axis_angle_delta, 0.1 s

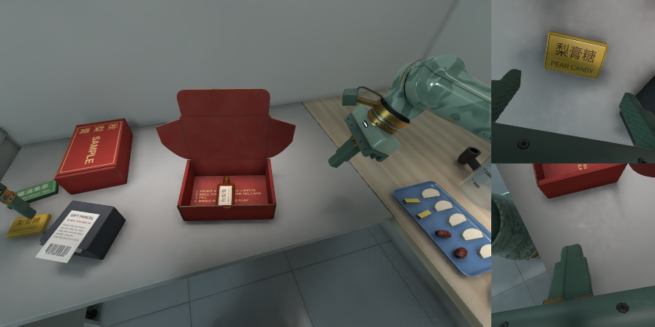R 477 -206 189, 1 42 -91, 100 2 2, 0. L 391 578 89, -1 1 -100, 16 -99 -1, 110. Base. Head 0 48. Camera 147 0 547, 67 0 -74, 0 -100 0

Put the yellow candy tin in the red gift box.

right position: 0.0 0.0 0.0
left position: 1.2 0.4 -2.7; rotation: -0.01 0.05 1.00 0.5
base: 0.0 0.0 0.0
